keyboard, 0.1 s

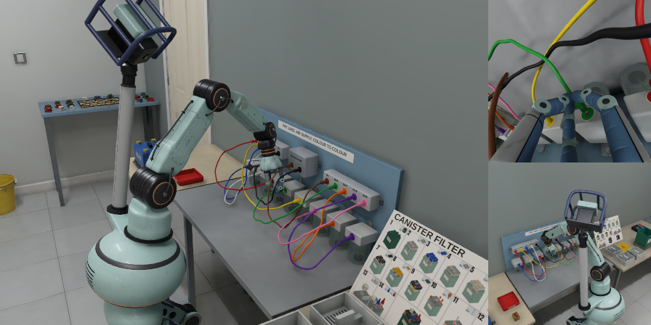R 131 755 1591, 19 95 -24, 63 7 77, 0, tips 0 -1 147, 10 6 145, -8 3 148. Base. Camera 871, 0 37 93, 100 0 0

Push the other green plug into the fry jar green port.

> d1 z24
